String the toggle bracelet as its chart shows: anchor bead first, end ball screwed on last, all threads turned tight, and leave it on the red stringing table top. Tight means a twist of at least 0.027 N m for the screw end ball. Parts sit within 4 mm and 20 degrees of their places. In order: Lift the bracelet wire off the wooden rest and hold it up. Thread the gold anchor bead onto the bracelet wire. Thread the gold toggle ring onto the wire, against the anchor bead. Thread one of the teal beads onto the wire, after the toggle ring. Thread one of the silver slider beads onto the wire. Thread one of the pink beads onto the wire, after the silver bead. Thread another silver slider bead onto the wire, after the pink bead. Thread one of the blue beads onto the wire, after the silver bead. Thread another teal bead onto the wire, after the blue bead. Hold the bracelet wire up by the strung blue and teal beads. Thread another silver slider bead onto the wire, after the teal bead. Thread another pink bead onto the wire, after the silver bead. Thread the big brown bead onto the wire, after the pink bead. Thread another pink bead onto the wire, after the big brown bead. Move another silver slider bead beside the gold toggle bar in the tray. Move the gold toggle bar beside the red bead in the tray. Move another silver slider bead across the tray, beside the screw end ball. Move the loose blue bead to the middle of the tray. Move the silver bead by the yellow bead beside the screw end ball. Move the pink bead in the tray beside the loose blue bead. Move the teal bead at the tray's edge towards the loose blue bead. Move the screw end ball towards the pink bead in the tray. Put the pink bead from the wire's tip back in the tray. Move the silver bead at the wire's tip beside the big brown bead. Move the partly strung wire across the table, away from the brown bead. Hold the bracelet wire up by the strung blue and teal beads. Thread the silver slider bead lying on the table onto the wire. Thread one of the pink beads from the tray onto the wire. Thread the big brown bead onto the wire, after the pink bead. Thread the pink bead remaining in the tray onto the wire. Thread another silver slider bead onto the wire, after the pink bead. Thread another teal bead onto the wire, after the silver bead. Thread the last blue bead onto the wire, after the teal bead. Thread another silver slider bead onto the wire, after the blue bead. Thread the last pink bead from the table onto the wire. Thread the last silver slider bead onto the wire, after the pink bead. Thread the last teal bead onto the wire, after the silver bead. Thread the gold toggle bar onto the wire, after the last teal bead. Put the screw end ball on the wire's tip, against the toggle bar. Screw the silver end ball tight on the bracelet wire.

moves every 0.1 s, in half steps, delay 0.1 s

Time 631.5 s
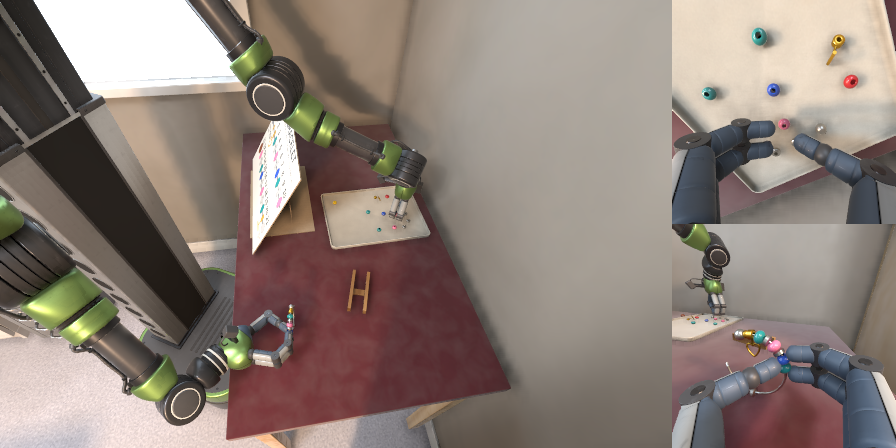C550 R479667313596500529529483406005t500488628i512511630m488511630e386597311 L551677410499600499543501590018t500518630i512483631m488483631e469581410

L497522500
L497516500
L497510500
hold
hold
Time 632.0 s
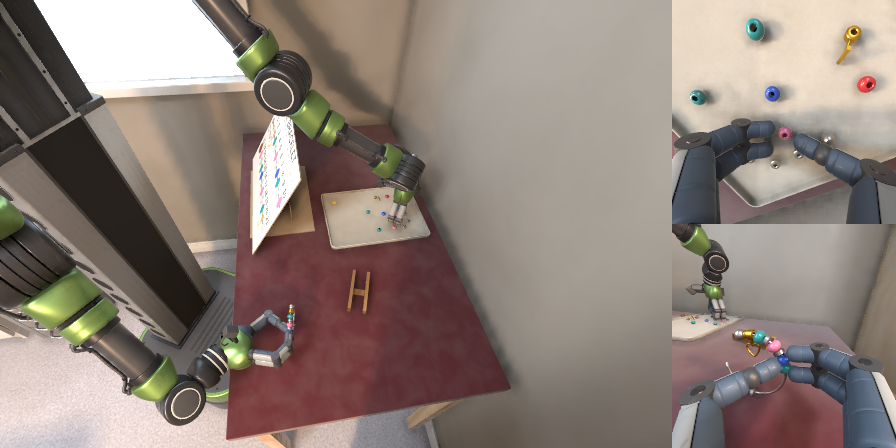C550 R479667313596500529529483406005t500488628i512511630m488511630e386597311 L551682410499600497543503590018t500518629i512483631m488483631e473578409

Lt500497501i500505500m500504500
Lt500496501m500505500
Lt500496501i500505500m500505500
Lt500495501i500506500m500505500
Lt500495501i500505500m500505500
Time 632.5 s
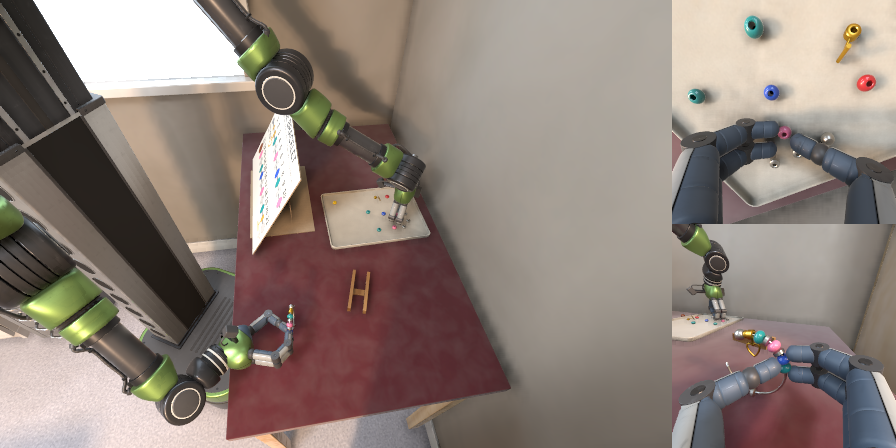C550 R479667313596500529529483406005t500488628i512511630m488511630e386597311 L552682410499600497543503590011t500515629i512487631m488486631e474577409

Lt500500501i500501499m500505500
Lt500501500i500500499m500505500
Lt500499500i500502499m500502500
Lt500497499i500504499m500500499
Lt500495498i500505498m500500498
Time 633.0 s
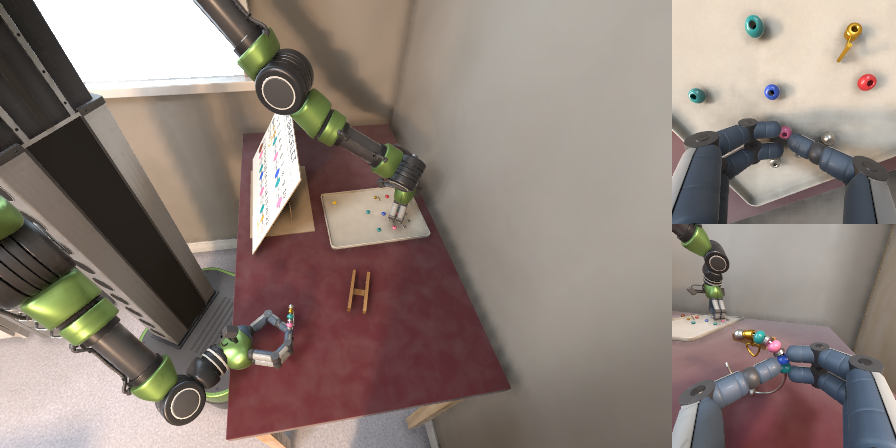C550 R479667313596500529529483406005t500488628i512511630m488511630e386597311 L552682410499600497543503590004t500512629i512489631m488493631e474577409

hold
hold
L494502499
Lt500497499
L496504501
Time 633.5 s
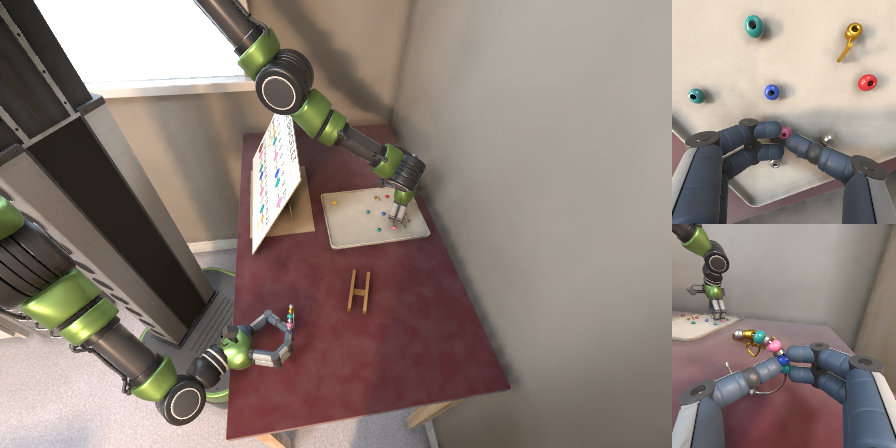C550 R479667313596500529529483406005t500488628i512511630m488511630e386597311 L552682410499600497543503590002t500510629i512489631m488493629e474577409

L496498501
L496492501
L496482501
L496474501
L496462501
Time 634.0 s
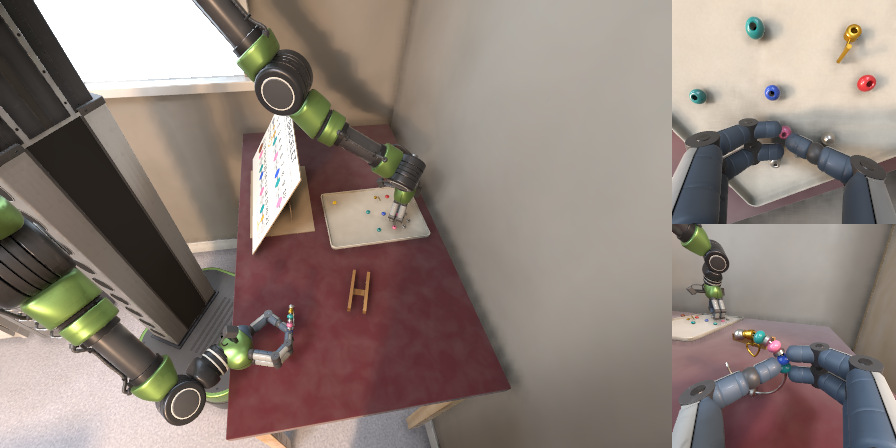C550 R479667313596500529529483406005t500488628i512511630m488511630e386597311 L552681410499600497543503590002t500510629i512489632m488493629e473578409

L496460501
L496466501
hold
L499490498
hold
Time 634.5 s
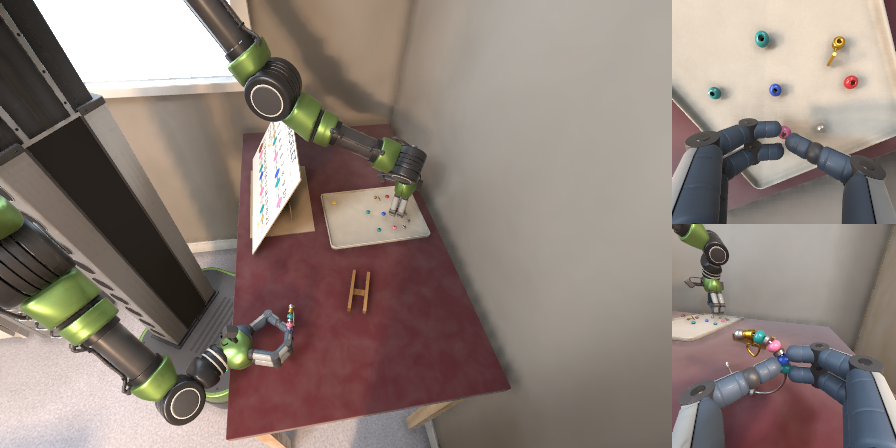C550 R479667313596500529529483406005t500488628i512511630m488511630e386597311 L551675410499600497543503590002t500510629i512489632m488493629e467582411

hold
hold
hold
hold
hold
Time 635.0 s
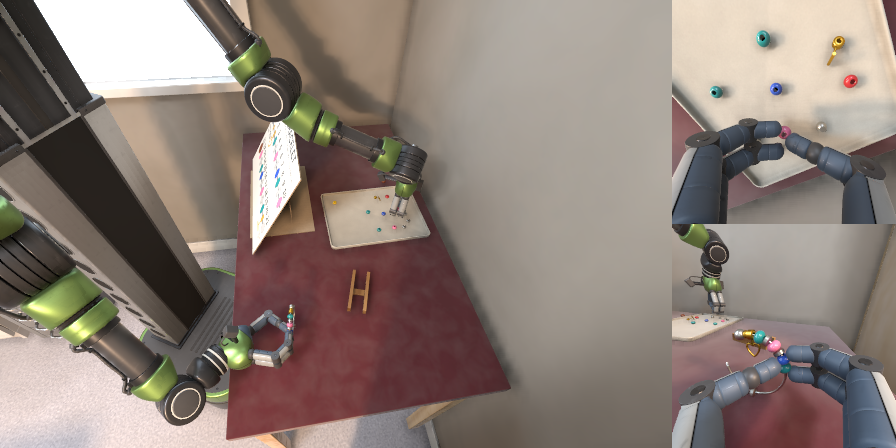C550 R479667313596500529529483406005t500488628i512511630m488511630e386597311 L551675410499600497543503590002t500510629i512489632m488493629e467582411

hold
hold
hold
hold
hold
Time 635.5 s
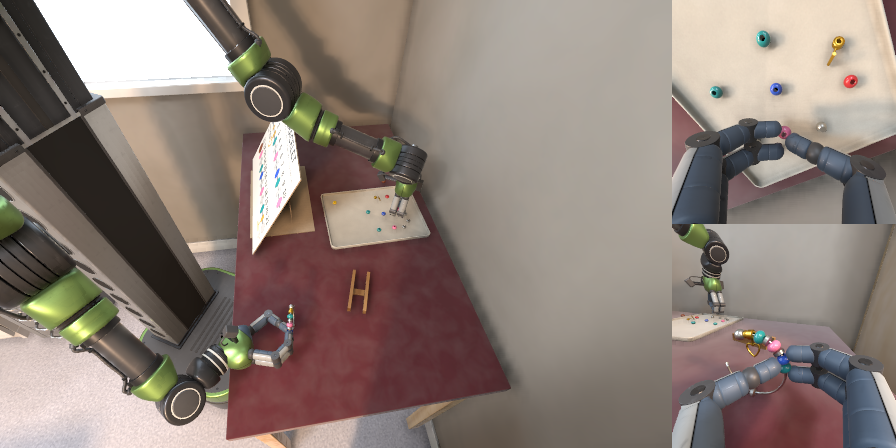C550 R479667313596500529529483406005t500488628i512511630m488511630e386597311 L551675410499600497543503590002t500510629i512489632m488493629e467582411

hold
hold
hold
hold
hold
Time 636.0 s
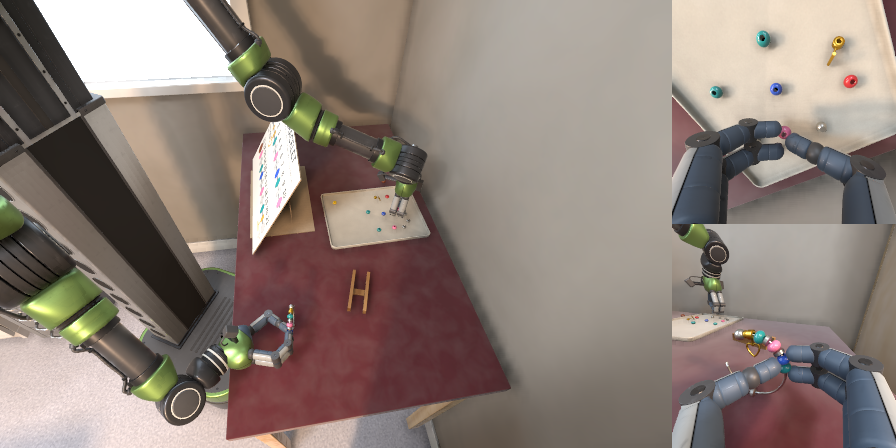C550 R479667313596500529529483406005t500488628i512511630m488511630e386597311 L551675410499600497543503590002t500510629i512489632m488493629e467582411

Rt500503499i500494496
hold
hold
hold
hold
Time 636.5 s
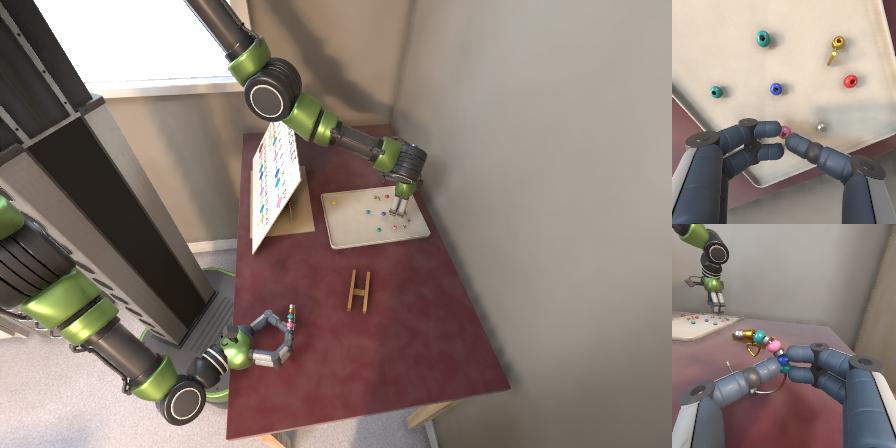C550 R479667313596500529529483406005t500488629i512511630m488511630e386597311 L551675410499600497543503590002t500510629i512489632m488493629e467582411

Lt500498500i500506497
hold
hold
hold
hold
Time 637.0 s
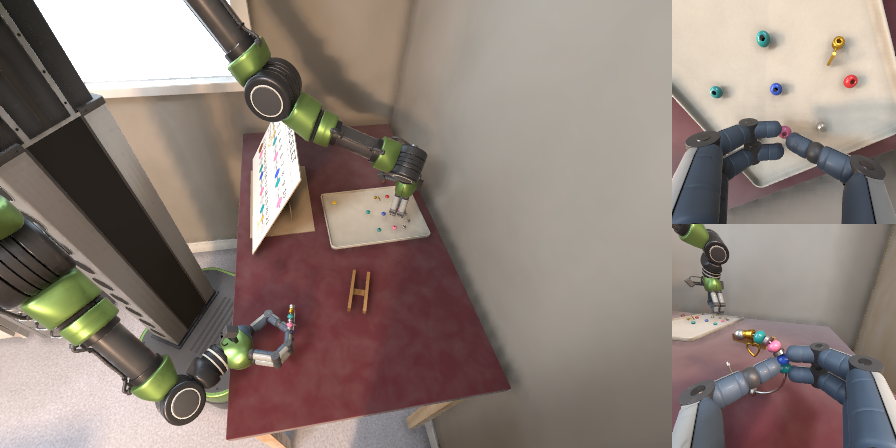C550 R479667313596500529529483406005t500488629i512511630m488511630e386597311 L551675410499600497543503590002t500511630i512489632m488493629e467582411

hold
hold
hold
hold
hold
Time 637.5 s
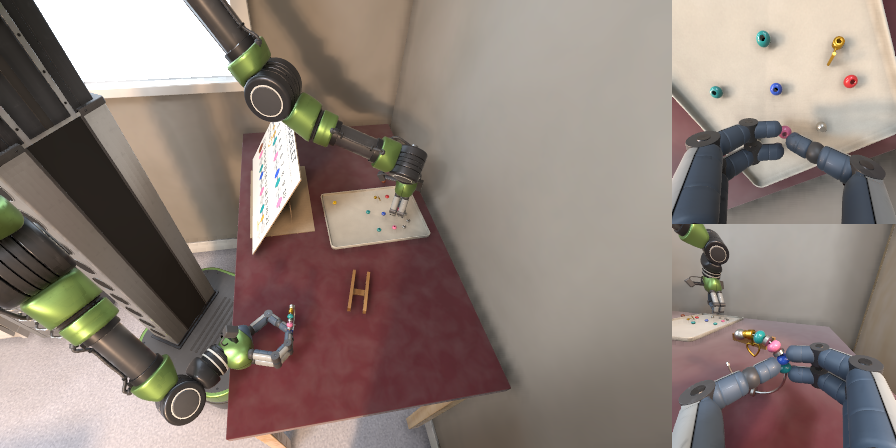C550 R479667313596500529529483406005t500488629i512511630m488511630e386597311 L551675410499600497543503590002t500511630i512489632m488493629e467582411

hold
hold
hold
hold
hold
